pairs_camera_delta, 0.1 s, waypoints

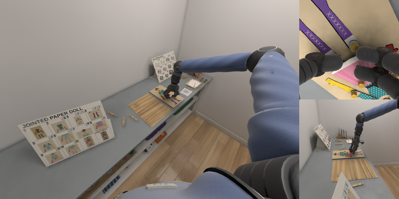R 218 -30 1038, -1 59 81, -100 4 -4, 16, tips 0 -20 159, 15 19 160, -15 18 160. Base. Camera 727, 0 -72 -69

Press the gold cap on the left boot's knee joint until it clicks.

position x=+7 y=-3 z=+4 rotation rx=-0.1 ry=+0.2 rz=-0.4 grip=+1 thumb thumb_x=+0 thumb_y=+0 thumb_z=+0 index index_x=+0 index_y=+1 index_z=+1 middle middle_x=+0 middle_y=-1 middle_z=+0 | base forward=+0 left=+0 turn_left=+0.0
